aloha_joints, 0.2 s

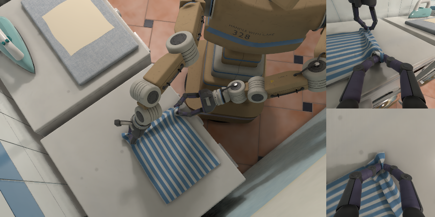R joints 122 -4 114 43 69 41 33, 578 -447 877, 17 -33 -93, -98 -18 -12, 0, tips 0 -6 144, 0 11 145. L joints 110 -16 -118 74 2 -13 -151, 449 -279 873, 31 -89 -32, -94 -35 5, 0, tips 0 11 146, 0 -6 147. Torso joints 297. Camera 770 -275 1993, -27 -5 -96, -14 99 -2
[1.912, -0.283, -2.060, 1.297, 0.037, -0.221, -2.627, 0.00, 0.000, 0.011, 0.146, 0.000, -0.006, 0.147, 2.124, -0.062, 1.996, 0.744, 1.212, 0.723, 0.572, 0.00, 0.000, -0.006, 0.144, 0.000, 0.011, 0.145, 0.297]

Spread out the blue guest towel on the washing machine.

[1.882, -0.279, -2.024, 1.312, 0.010, -0.222, -2.666, 0.00, 0.000, -0.016, 0.130, 0.000, 0.032, 0.120, 2.113, -0.057, 1.991, 0.745, 1.214, 0.745, 0.560, 0.00, 0.000, 0.015, 0.131, 0.000, -0.023, 0.125, 0.298]
